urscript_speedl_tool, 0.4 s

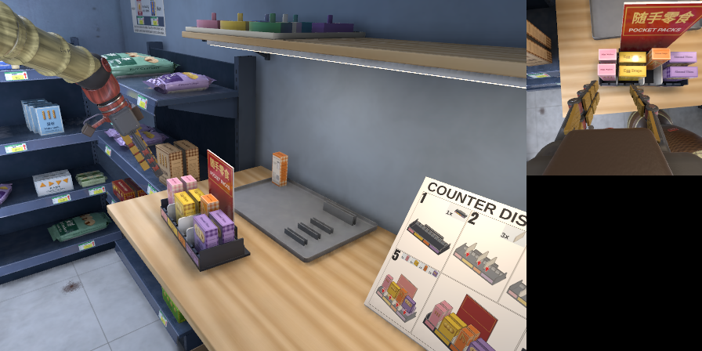R -292 372 927, 34 91 23, 56 0 -83, 65. Base. Camera 565, 1 39 92, 100 -2 0

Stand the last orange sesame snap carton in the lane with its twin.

speedl(in_tool([0.004, -0.003, 0.006, 0.00, 0.00, 0.00]), a=5)
rq_move(130)
set_base([0.130, 0.026, 0.000])
